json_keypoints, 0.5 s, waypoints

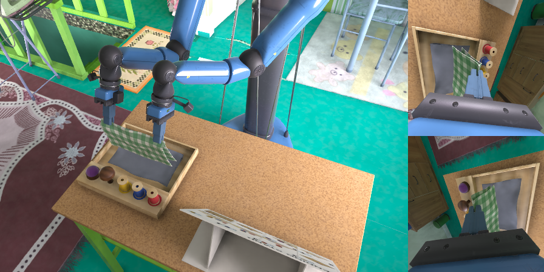R 622 -339 203, 43 0 -90, -90 0 -43, 3. L 624 -139 204, 44 0 -90, 90 0 44, 3. Base. Camera 1181 332 1056, -56 -30 -77, -43 90 -4
{"right": {"points": [570.1, -339.3, 311.4, 632.4, -339.1, 208.3, 611.9, -339.2, 198.4]}, "left": {"points": [571.4, -139.0, 312.3, 633.8, -138.6, 209.2, 613.5, -138.6, 199.4]}, "base": [0.0, 0.0, 0.000]}

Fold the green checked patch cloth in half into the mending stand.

{"right": {"points": [620.8, -339.2, 266.6, 684.5, -339.2, 164.2, 661.4, -339.2, 153.0]}, "left": {"points": [620.5, -138.7, 266.7, 684.0, -138.7, 164.2, 662.6, -138.9, 153.7]}, "base": [0.1, 0.1, 0.000]}
